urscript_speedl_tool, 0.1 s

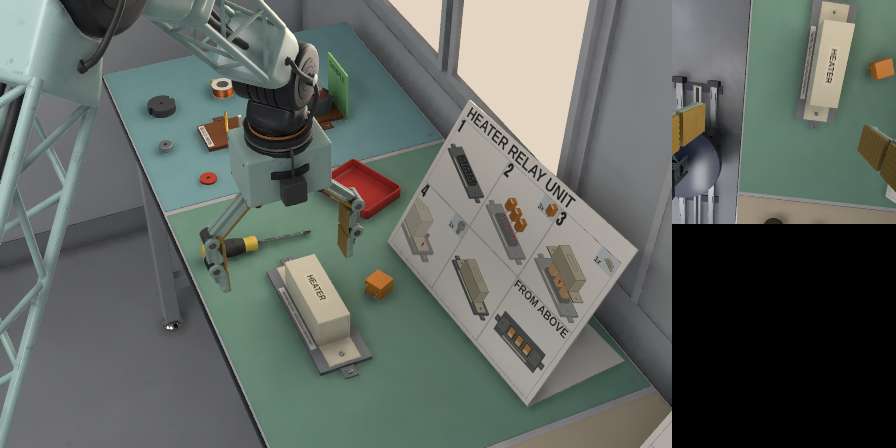R -76 998 1022, 0 100 0, 93 0 38, 176. Base. Camera 1206, 0 67 75, 100 0 0

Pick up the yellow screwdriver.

speedl(in_tool([0.003, 0.000, -0.002, 0.00, 0.01, 0.00]), a=5)
rq_move(7)
set_base([0.000, 0.000, 0.00])
